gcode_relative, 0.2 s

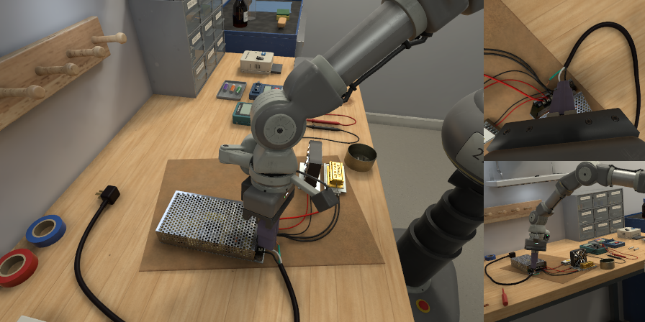R 670 -139 941, 15 21 -97, 88 42 23, 0. Camera 835 38 1360, -39 -61 -69, -84 55 -1

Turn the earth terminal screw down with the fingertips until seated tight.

G91 G1 X-4.4 Y-1.0 Z0.2 A0.2 B0.0 C24.0 S0.0
